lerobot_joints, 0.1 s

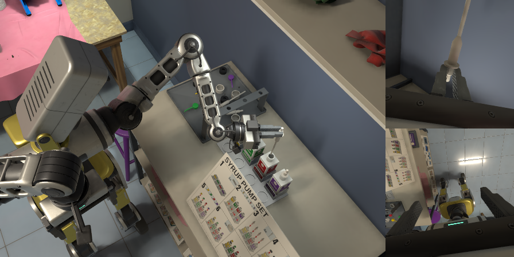R joints 161 3 -124 63 -18 108 -132, 341 -25 587, 0 0 -100, 0 -100 0, 110. L joints 37 111 -69 125 -12 -75 -53, 361 618 324, 59 80 -1, -80 59 -5, 12. Torso joints 477. Base. Camera 642 -20 1302, -40 36 -84, 62 78 4
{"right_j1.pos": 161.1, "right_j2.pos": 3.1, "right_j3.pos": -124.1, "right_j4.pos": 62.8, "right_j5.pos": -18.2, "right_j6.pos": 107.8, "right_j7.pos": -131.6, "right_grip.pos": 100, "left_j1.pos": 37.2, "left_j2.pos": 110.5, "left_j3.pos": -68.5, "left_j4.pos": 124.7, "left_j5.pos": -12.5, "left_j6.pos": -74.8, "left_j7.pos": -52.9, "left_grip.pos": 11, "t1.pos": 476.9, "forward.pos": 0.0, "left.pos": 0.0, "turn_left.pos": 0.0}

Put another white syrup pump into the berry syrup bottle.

{"right_j1.pos": 161.0, "right_j2.pos": 3.1, "right_j3.pos": -124.1, "right_j4.pos": 62.9, "right_j5.pos": -18.2, "right_j6.pos": 107.8, "right_j7.pos": -131.5, "right_grip.pos": 100, "left_j1.pos": 35.9, "left_j2.pos": 109.6, "left_j3.pos": -69.5, "left_j4.pos": 122.8, "left_j5.pos": -16.3, "left_j6.pos": -72.6, "left_j7.pos": -52.5, "left_grip.pos": 0, "t1.pos": 477.0, "forward.pos": 0.0, "left.pos": 0.0, "turn_left.pos": 0.0}
